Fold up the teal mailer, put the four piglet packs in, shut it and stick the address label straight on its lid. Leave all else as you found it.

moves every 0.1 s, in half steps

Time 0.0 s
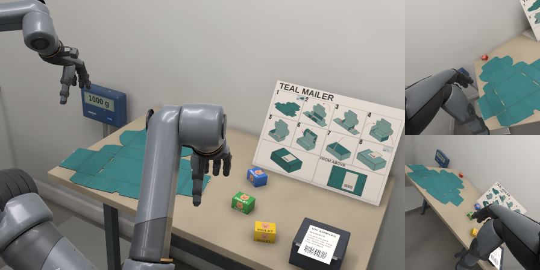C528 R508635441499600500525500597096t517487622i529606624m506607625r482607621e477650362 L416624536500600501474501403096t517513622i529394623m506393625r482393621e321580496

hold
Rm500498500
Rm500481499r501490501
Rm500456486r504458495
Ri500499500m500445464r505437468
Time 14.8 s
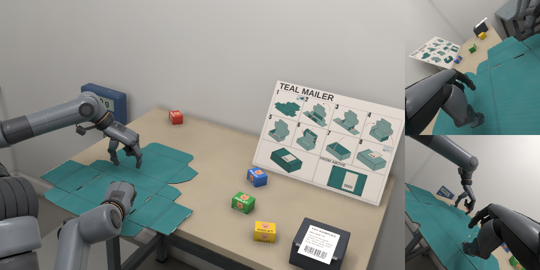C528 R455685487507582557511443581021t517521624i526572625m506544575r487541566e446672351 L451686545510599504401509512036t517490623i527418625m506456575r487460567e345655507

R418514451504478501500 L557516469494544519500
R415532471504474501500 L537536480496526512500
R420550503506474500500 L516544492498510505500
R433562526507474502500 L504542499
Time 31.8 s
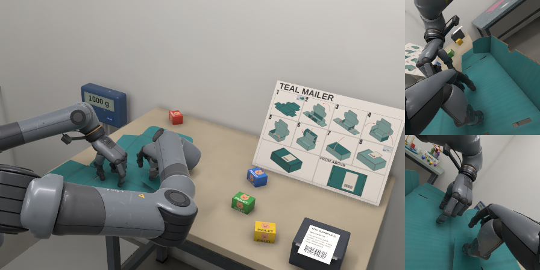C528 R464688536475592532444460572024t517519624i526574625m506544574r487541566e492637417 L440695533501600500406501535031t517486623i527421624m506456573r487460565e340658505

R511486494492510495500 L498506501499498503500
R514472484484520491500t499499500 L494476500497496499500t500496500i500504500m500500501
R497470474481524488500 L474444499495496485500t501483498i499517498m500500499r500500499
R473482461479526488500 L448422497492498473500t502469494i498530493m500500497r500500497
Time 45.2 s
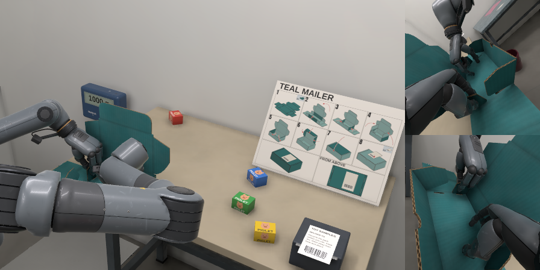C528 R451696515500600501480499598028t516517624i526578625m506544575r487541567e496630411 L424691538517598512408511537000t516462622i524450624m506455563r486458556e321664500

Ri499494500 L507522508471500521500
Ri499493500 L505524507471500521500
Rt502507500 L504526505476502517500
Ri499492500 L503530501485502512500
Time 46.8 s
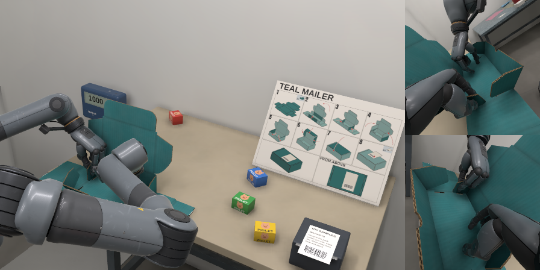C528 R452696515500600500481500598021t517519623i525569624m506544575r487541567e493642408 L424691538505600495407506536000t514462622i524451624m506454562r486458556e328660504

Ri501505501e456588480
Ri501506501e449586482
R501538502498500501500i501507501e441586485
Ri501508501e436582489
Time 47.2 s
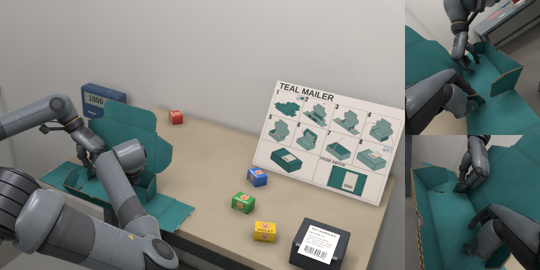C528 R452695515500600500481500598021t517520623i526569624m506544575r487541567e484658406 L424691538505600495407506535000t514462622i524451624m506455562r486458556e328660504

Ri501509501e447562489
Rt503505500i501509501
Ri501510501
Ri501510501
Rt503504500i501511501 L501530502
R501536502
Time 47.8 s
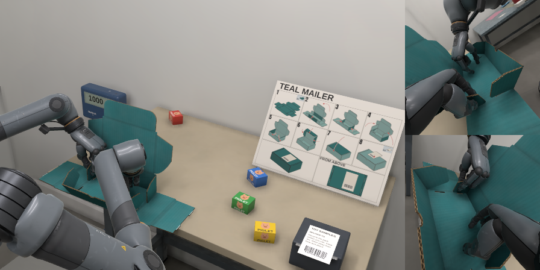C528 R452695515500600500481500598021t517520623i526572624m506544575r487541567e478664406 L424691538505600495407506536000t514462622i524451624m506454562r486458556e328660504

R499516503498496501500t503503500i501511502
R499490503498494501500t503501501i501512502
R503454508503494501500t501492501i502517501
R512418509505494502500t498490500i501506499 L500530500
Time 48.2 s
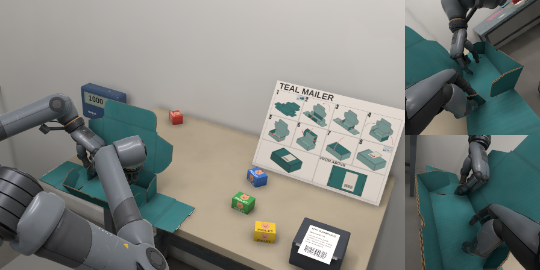C528 R452691515500600500478500597028t519520624i527585626m506544575r487541567e479663406 L424691538505600495407506536000t514462622i524451624m506454562r486458556e328660504

R521408499507494502500t498491499i500498499
R533416484510494503500t498495499i499494499
R546448456515492505500i500495500
R557480428520492508500
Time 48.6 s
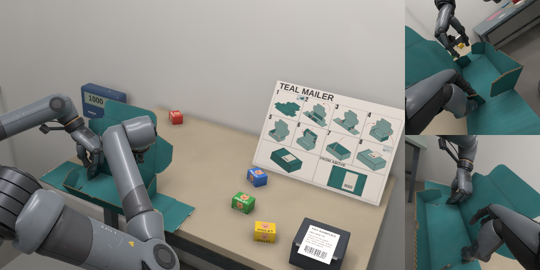C528 R458673510498600508473491596035t517512623i527582625m506544575r487541567e485658400 L424691538505600495407506536000t514462622i524451624m506454562r486458556e328660504

R562500414522492507500e496504370
R562506414522494507500e480502369
R558520420525494510500e465502374
R556534425527494511500e449506382
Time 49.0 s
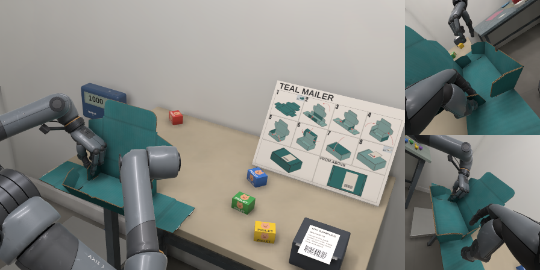C528 R471674491491596527470472591035t517512623i527581625m506544575r487541567e481658372 L424691538505600495407506536000t514462622i524451624m506454562r486458556e328660504

R551546435530494513500e439514403
R545554443533496514500e433522426
R544560450532496512500e431530450 L500532500
R541560455532496512500
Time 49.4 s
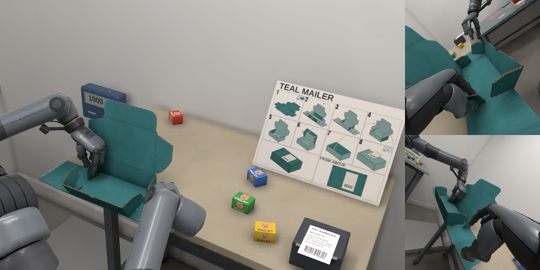C528 R479682479483587546470451582035t517512623i527581625m506544575r487541567e466663355 L424691538505600495407506536000t514462622i524451624m506454562r486458556e328660504

R538560482525496510500
R532558512518494508500
R522548537510494505500
R513536548505496502500
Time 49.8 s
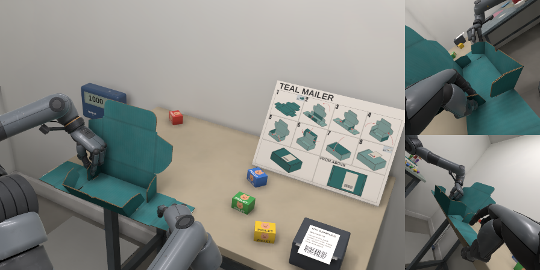C528 R486694478475575561472434569035t517512623i527581625m506544575r487541567e460671360 L424691538505600495407506536000t514462622i524451624m506454562r486458556e328660504

R504518552
R500504547
R498486530
R500472513
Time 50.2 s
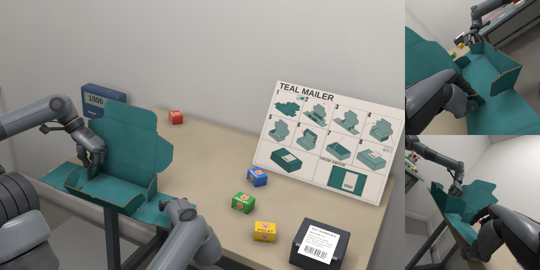C528 R486695487474574562471433569035t517511623i527581625m506544575r487541567e463672367 L424691538505600495407506536000t514462622i524451624m506454562r486458556e328660504

R500458506
R501450508
R496444512
R488442515
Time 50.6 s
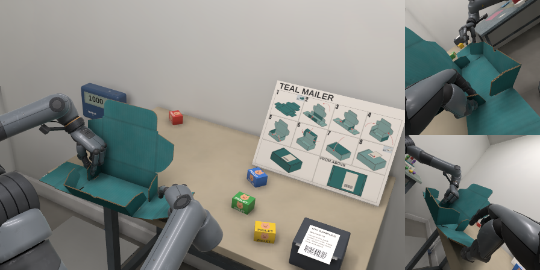C528 R485684488474575561471433569036t517510623i527581625m506544575r487541567e466670366 L424691538505600495407506535000t514462622i524451624m506454562r486458556e328660504

R480442520500506500500t500502501
R473446525500512500500e514484484
R463452528500518500500e511484483
R456456531500522500500t500504500e500494489 L502532499
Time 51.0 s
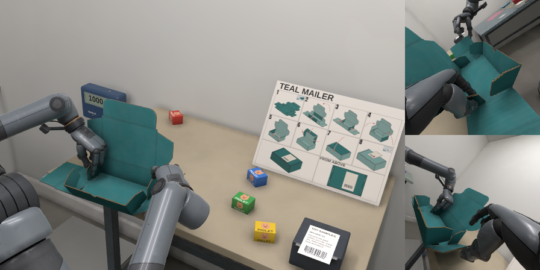C528 R479671492480575563477434571036t517510624i527581625m506544575r487541567e469666363 L424691538504600494407506535000t514462622i524451624m506455562r486458556e328660504

R450464533500526500500e482516502
R445472537498530501500t500503500e453546523
R442482540496530499500e425570551
R443490542491532499500e409572571
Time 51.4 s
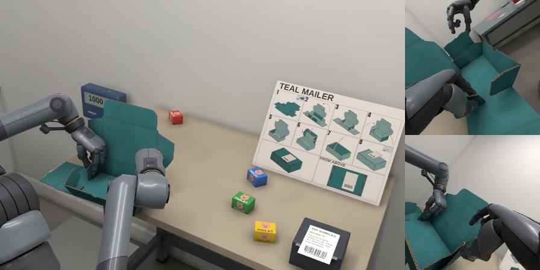C528 R468664498493576564492435576035t516511624i527581625m506544575r487541567e460675368 L425691538504600495407506536000t514462622i524451624m506455562r486458556e329660505

R451500541485532499500t501503499
R459508538481530500500 L499530503
R475516530475526502500t502502499
R491522522472524504500t502501500
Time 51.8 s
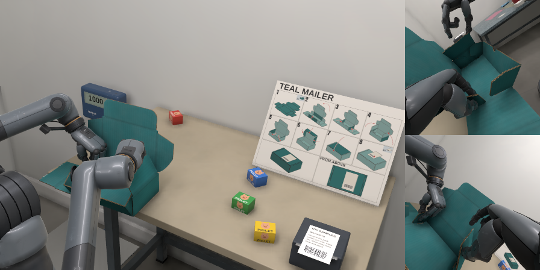C528 R459664505506584554510446584034t515512623i527581625m506544575r487541567e445684384 L425691538504600495407506536000t514462622i524451624m506455562r486458556e329660505

R500526519470522505500t503501500
R502528518470522506500
R504530516469522507500t503501500
R507530514467520510500t503500501e514492557
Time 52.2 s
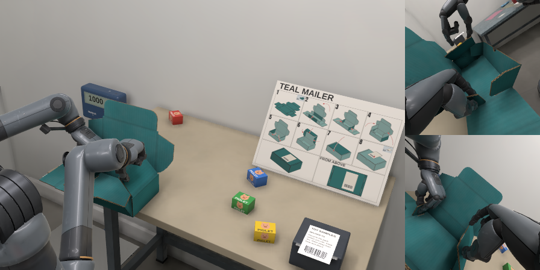C528 R458668506509594533526465590032t517514623i527581625m506544575r487541567e444685397 L425691538504600495407506536000t514462622i524451624m506455562r486458556e329660505

R509530514467520510500e532486552
R510528511469520509500t501498501e526486548
R510520509481512505500t501497500
R506510506492504503500t500497500 L500530500
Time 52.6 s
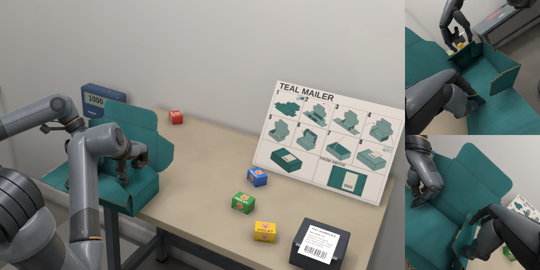C528 R459672507506599513539486591033t518514624i527581625m506544575r487541567e449682407 L425691538504600495407506536000t514462622i524451624m506454562r486458556e329660505

Rt500497500
hold
R501508502502498499500t499495500i500502500
R496512482508494497500t500489500i501506500
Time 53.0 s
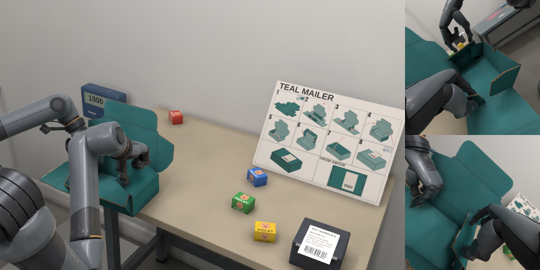C528 R459672507506599513539486591034t517513624i527581625m506544575r487541567e449682407 L425691538504600495407506536000t514462622i524451624m506454562r486458556e329660504

R490518459513490495500t500488500
R485522452523490492500t500489500
R482522456532494488500t500498500
R481522458534498488500t500503500
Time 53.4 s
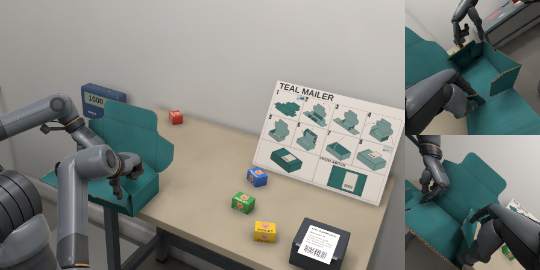C528 R456675498511595529534469589049t517501624i527589625m506544575r487541567e444685387 L425691538504600495407506536000t514462622i524451624m506454562r486458556e329660504

R481522460534498488500i500498500
R485522471534496488500
R492522484534496488500i500497500
R496524495534494488500
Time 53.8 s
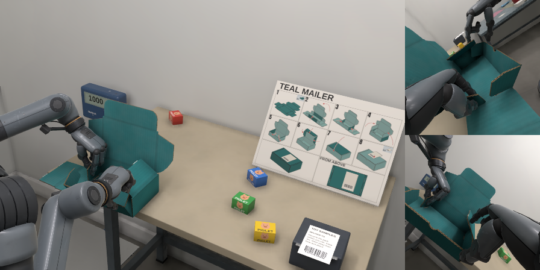C528 R454678492520583552529444578045t517505624i527589625m506544575r487541567e432682364 L425691538504600495407506536000t514462622i524451624m506454562r486458556e329660505

R501524504530494489500i500497500
R509516518511496496500i500497500
R518506532489498504500i500497500
R523502541475498507500 L499530503
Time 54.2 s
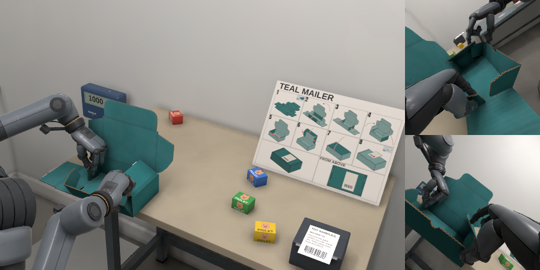C528 R455680495521577560526436573045t517504624i527587625m506544575r487541567e430682363 L425691538504600495407506536000t514462622i524451624m506454562r486458556e329660505

R521500541473498508500t500501500
R517502536471498508500t500502500e577504566
R516506533467498510500i500499501
R513510525465498510500t500502500
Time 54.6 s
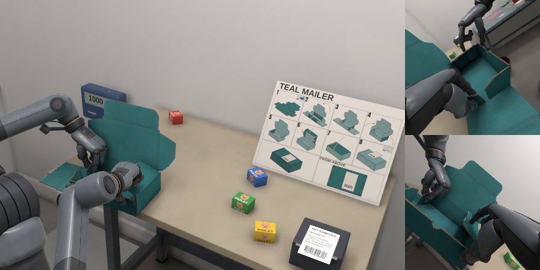C528 R458680501514589543528455585045t517504624i527586625m506544575r487541567e447683378 L425691538504600495407506536000t514462622i524451624m506454562r486457556e329660505

R509516518465496510500t500503500
R511518513464498511500t500501500
R517516511464500511500t500506501i499494500m500500499r500500499
R522518507465500510500t500512500i499489499m500500497r500500497 L500530500
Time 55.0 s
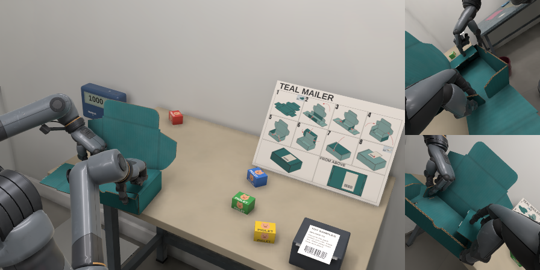C528 R459682503506598519528480594043t517505624i527585625m506544575r487541566e455681391 L425691538504600495407506536000t514462622i524451624m506454562r486457556e329660505

R525518504465500510500t501514500i499487499
R521518499467500510500t500511500i499488499m500500497r500500497
R514514497475498507500t500509499i499491499m500500497r500500498
R511514494482490504500t500504499i500496499m500500499r500500499
